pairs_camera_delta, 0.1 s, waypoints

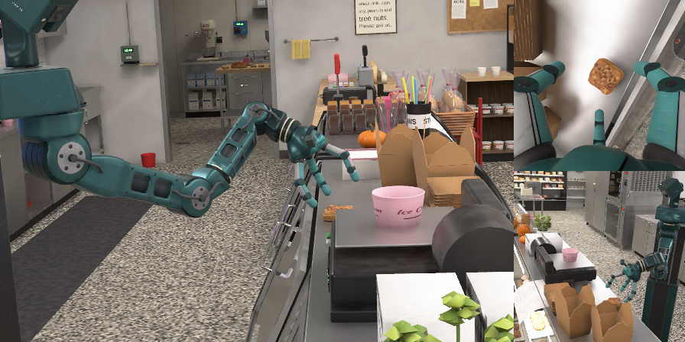R 172 42 1936, 51 86 0, -78 46 41, 114, tips 0 -65 153, 57 33 153, -57 33 153. Camera 1727, -5 -98 -20

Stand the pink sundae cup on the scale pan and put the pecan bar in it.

position x=-2 y=+3 z=+9 rotation rx=-0.4 ry=-0.4 rz=-0.3 grip=+1 thumb thumb_x=+0 thumb_y=+0 thumb_z=+0 index index_x=+0 index_y=+0 index_z=+0 middle middle_x=+0 middle_y=+0 middle_z=+0
